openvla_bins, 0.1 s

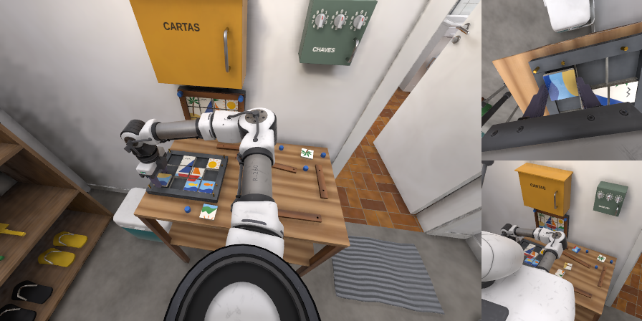R -307 68 706, 1 66 75, 15 -75 65, 53. Base. Camera 631, 0 -65 -76

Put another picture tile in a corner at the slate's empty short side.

128 128 129 130 127 129 100 128 128 128
